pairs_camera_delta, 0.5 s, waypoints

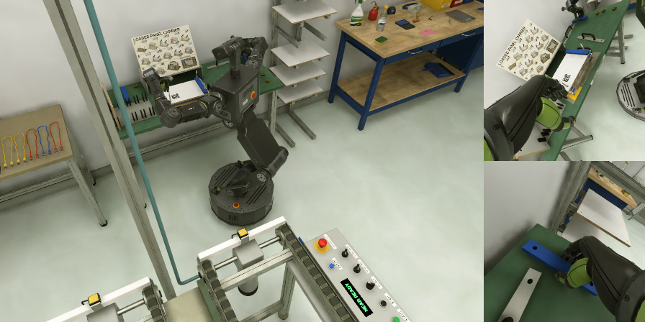R 29 -846 2941, -8 54 84, 88 -36 32, 24, tips 17 29 124, 21 68 125, 4 67 125, -12 65 122, -28 65 109. L -458 -404 2136, 1 68 73, -14 72 -68, 50, tips 15 -15 124, 21 -79 125, 4 -79 125, -12 -80 122, -28 -82 109. Base. Camera 2442, -1 -68 -73

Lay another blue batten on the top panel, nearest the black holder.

R: position x=-50 y=-9 z=-89 rotation rx=-0.2 ry=-11.0 rz=-11.7 grip=-14 thumb thumb_x=-3 thumb_y=+21 thumb_z=-7 index index_x=+1 index_y=-13 index_z=-4 middle middle_x=+0 middle_y=-7 middle_z=-3 ring ring_x=+0 ring_y=-4 ring_z=-1 little little_x=+0 little_y=+1 little_z=+0 | L: position x=+0 y=+0 z=-1 grip=-1 thumb thumb_x=+0 thumb_y=+0 thumb_z=+0 ring ring_x=+0 ring_y=+0 ring_z=+0 little little_x=+0 little_y=+0 little_z=+0 | base forward=+0 left=+0 turn_left=+0.0
